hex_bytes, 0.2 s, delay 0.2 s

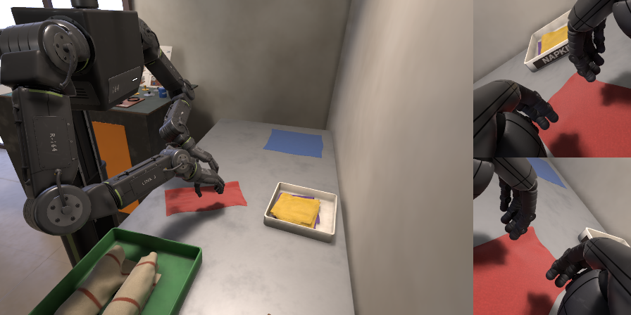R -81 520 722, 2 99 16, 86 -10 50, 46, tips 13 10 104, 18 68 105, 3 69 105, -11 69 102, -23 70 92. L -102 522 813, 9 99 -14, -99 10 4, 46, tips 13 -10 104, 18 -68 105, 4 -69 106, -11 -69 102, -23 -71 92. Base. Camera 1383, 1 48 88, 100 -3 0

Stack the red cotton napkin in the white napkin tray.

7F77EE86D83C81C80B6CF8008008008008008008008008008008008008008008007F481886B7C68117F66DD800800800800800800800800800800800800800800800800800800
